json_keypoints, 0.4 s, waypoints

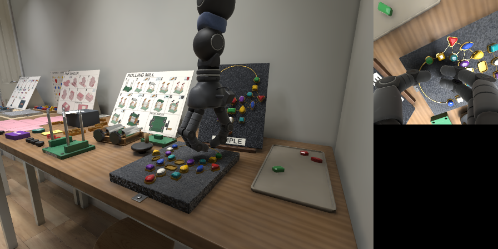R 15 -729 46, -1 0 -100, 3 100 0, 18, tips 0 -21 159, 15 19 160, -15 19 160. Base. Camera -388 -424 228, 84 -50 -23, -51 -86 -1
{"arm": {"points": [16.3, -729.5, 166.2, 14.7, -748.0, 46.2, 15.7, -710.0, 46.3], "thumb": [0.0, -21.5, 159.2], "index": [15.2, 19.1, 160.2], "middle": [-15.2, 19.1, 159.9]}, "base": [0.0, 0.0, 0.000]}

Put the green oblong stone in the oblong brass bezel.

{"arm": {"points": [-53.5, -787.7, 166.6, -43.8, -803.2, 46.5, -64.2, -771.5, 46.7], "thumb": [0.0, -21.3, 159.3], "index": [15.2, 19.1, 160.0], "middle": [-15.2, 18.9, 159.8]}}
